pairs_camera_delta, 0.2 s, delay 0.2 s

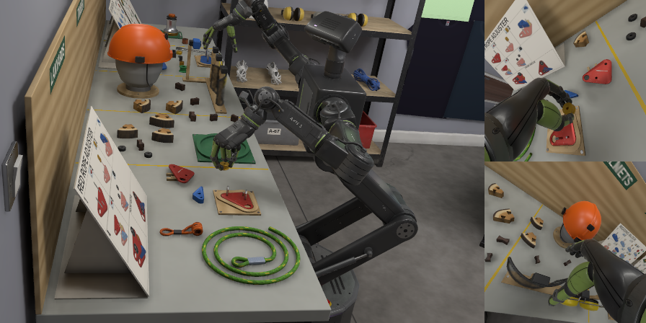R -85 -443 2190, -12 89 43, -99 -11 -5, 96, tips 15 -12 123, 21 106 124, 4 106 125, -13 107 122, -28 104 102. L -51 7 1610, -11 88 45, 88 -12 46, 17, tips 15 -29 124, 24 -61 126, 7 -60 125, -10 -43 56, -22 -42 51. Base. Camera 1659, 12 -89 -44

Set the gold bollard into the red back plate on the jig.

R: position x=+1 y=+0 z=+0 thumb thumb_x=+0 thumb_y=+0 thumb_z=+0 | L: position x=+16 y=+40 z=-36 rotation rx=+0.7 ry=-6.8 rz=-3.0 grip=-15 thumb thumb_x=+2 thumb_y=-14 thumb_z=-3 index index_x=-2 index_y=+10 index_z=-3 middle middle_x=+0 middle_y=+3 middle_z=-1 ring ring_x=+0 ring_y=+0 ring_z=+0 little little_x=+0 little_y=+0 little_z=+0 | base forward=+0 left=+0 turn_left=+0.0
